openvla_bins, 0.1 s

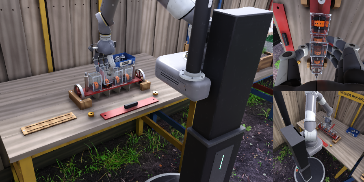R -172 -121 1387, -5 88 48, -60 -41 69, 47, tips 0 -36 176, 30 34 178, 0 34 178, -30 34 178. Base. Camera 719, 4 -88 -47

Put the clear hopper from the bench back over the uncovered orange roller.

128 130 129 128 128 128 54 128 128 128 128 128 128 128 128 128 128 128 128 128 128 128
